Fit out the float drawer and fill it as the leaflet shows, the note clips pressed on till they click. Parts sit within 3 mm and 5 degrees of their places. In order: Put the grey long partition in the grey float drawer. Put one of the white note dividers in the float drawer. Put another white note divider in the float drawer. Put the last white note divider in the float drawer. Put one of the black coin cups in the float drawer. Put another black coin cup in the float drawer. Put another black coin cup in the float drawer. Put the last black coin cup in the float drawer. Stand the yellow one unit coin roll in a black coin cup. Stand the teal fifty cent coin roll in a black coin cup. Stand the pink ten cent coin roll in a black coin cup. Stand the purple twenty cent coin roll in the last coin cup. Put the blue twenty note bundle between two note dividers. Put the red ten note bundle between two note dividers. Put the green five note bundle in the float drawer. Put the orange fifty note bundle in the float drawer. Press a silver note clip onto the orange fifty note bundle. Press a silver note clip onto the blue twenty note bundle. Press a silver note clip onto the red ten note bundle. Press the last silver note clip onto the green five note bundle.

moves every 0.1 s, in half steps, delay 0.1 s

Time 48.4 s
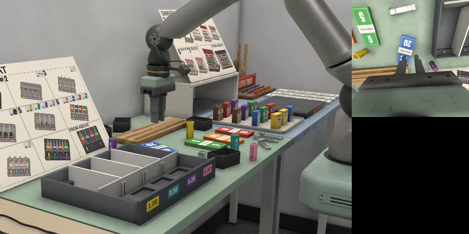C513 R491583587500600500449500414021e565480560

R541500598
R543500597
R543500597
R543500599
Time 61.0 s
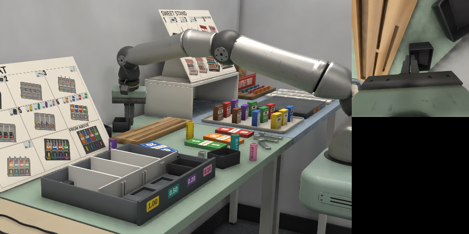C513 R464602650500598517400500499002e538530590

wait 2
R500492500
R501480497500498500500
R504452485500492500500
R506430466500486500500
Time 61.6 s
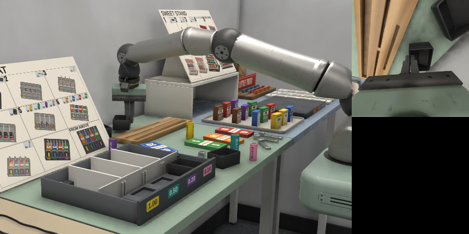C513 R464599650500598517400500497002e538529590

R512430437500482500500
R516448414500480500500
R519464402500480500500e526414425
R520478399499480498500e527430427
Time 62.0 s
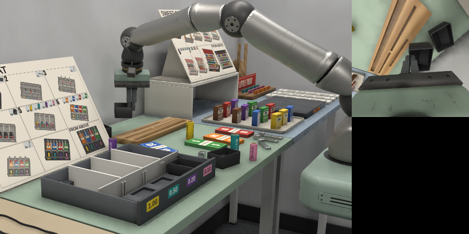C513 R467585634496598517401499483002e543510579

R521488397499480498500
R521494397499480498500
R520498395500480500500
R520500395500480500500
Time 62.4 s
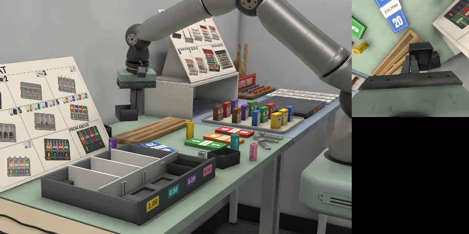C513 R471583611494598517405500467002e550495564

R521498397499480498500
R521500397499480498500
R520500395500480500500
R520498395500480500500
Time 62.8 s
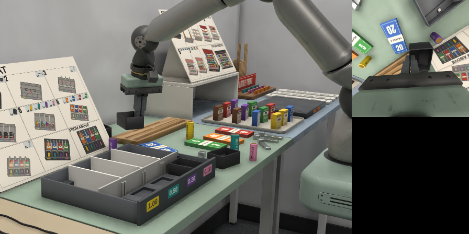C513 R476583588492598515412500453002e557487553

R521500397500480500500
R520500395499480498500
R520500395499482498500
R521500397500482500500
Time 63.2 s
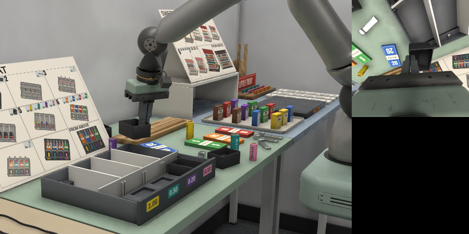C513 R481583564490598514420500440002e564481545

R523500396500480500500
R520498395500480500500
R520500395497480499500
R522502394497480499500
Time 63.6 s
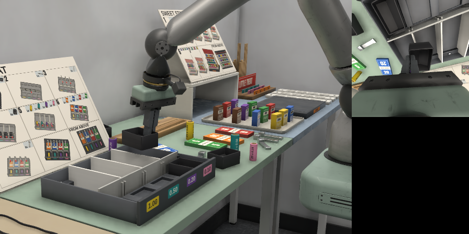C513 R486583541488598512430500428002e570478537

R521502397500480500500
R519504397500480500500
R519510402500480500500
R518514413500482500500
